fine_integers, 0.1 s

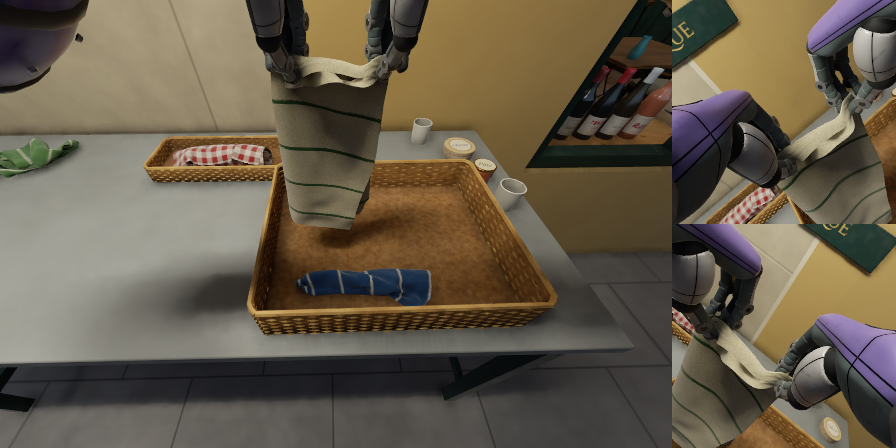R 500 -52 363, 26 12 -96, 93 24 28, 0, tips 15 43 122, 21 58 125, 4 59 125, -12 53 122. L 500 50 363, 26 -12 -96, -93 24 -29, 1, tips 16 -40 123, 21 -56 124, 4 -56 125, -12 -53 122. Base. Head 0 49. Camera 178 0 463, 66 0 -75, 0 -100 0
49972,-5199,36252,18160,23609,3844,0,1487,4333,12209,2132,5772,12514,370,5892,12530,-1234,5328,12153,49994,5036,36295,-18209,23572,-3902,137,1616,-3963,12283,2136,-5584,12438,436,-5615,12504,-1237,-5256,12161,0,0,0,8,8499

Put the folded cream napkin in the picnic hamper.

49458,-5200,34748,18214,23667,3772,0,1716,5264,11893,2007,4850,12213,409,5496,12269,-1235,5322,12155,49481,5039,34891,-18360,23542,-3820,47,1578,-4247,12186,2114,-5412,12355,438,-5529,12470,-1238,-5249,12163,6,19,1,18,8494
